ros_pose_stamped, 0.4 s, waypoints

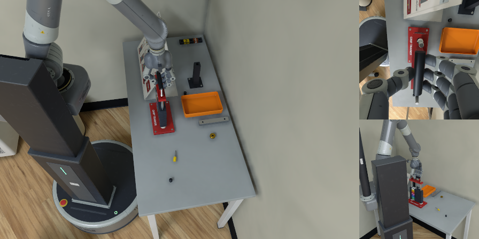R 233 -375 1048, 2 -2 -100, 35 -94 2, 13, tips 0 -19 175, 30 17 178, 0 16 178, -30 16 178. Base. Camera -561 -576 1981, 54 7 -84, 17 -99 3
pose: {position: {x: 0.2326, y: -0.3751, z: 1.0481}, orientation: {x: 0.984, y: 0.179, z: 0.007, w: 0.011}}
gripper: {position: 0.0126}
thumb: {thumb_x: 0.0000, thumb_y: -0.0195, thumb_z: 0.1748}
index: {index_x: 0.0303, index_y: 0.0169, index_z: 0.1775}
middle: {middle_x: 0.0000, middle_y: 0.0164, middle_z: 0.1775}
ring: {ring_x: -0.0303, ring_y: 0.0159, ring_z: 0.1776}
base: {forward: 0.0000, left: 0.0000, turn_left: 0.000}

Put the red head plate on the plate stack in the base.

pose: {position: {x: 0.2320, y: -0.3750, z: 0.9828}, orientation: {x: 0.984, y: 0.179, z: 0.008, w: 0.012}}
gripper: {position: 0.0000}
thumb: {thumb_x: 0.0000, thumb_y: 0.0079, thumb_z: 0.1614}
index: {index_x: 0.0303, index_y: 0.0009, index_z: 0.1713}
middle: {middle_x: 0.0000, middle_y: 0.0005, middle_z: 0.1713}
ring: {ring_x: -0.0303, ring_y: 0.0004, ring_z: 0.1711}
